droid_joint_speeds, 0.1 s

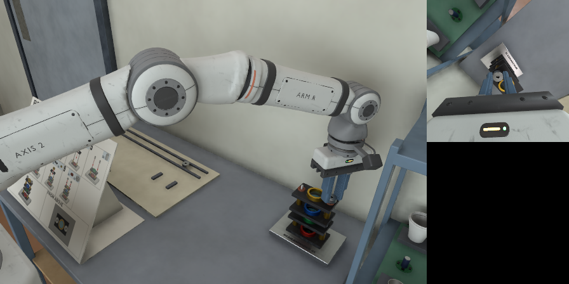R joints 31 66 42 -1 73 91, 693 -389 162, -1 0 -100, -85 53 1, 22. Torso joints 558. Base. Camera 93 -557 629, 65 57 -51, 66 -75 0

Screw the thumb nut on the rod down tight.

[0.01, 0.07, -0.13, 0.02, 0.08, 2.02, 1.00, 0.000, 0.000, 0.000, 0.00]
